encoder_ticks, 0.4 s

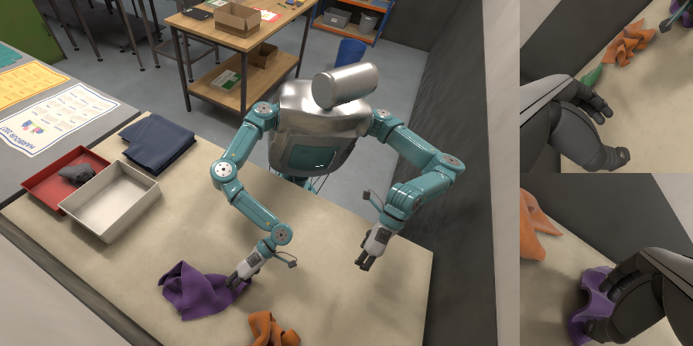R joints 96 32 -90 82 25 -100 104, 694 -308 828, 23 -31 -92, 54 -75 38, 42, tips 15 17 124, 21 74 126, 4 75 126. L joints 113 28 -82 89 76 -70 35, 635 71 953, 0 0 -100, -88 47 0, 46, tips 15 -17 124, 21 -77 125, 4 -77 125. Torso joints 156. Base. Camera 900 -304 1684, -61 6 -79, 1 100 7
3140,2410,1023,2986,2328,914,3230,42,15,17,124,21,74,126,4,75,126,3338,2371,1111,3060,2908,1247,2451,46,15,-17,124,21,-77,125,4,-77,125,156,0,0,2048

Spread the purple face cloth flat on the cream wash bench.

3133,2431,1050,3040,2369,890,3228,47,14,12,125,21,75,126,4,75,126,3338,2371,1111,3059,2908,1247,2451,45,15,-17,124,21,-77,125,4,-78,125,155,0,0,2048
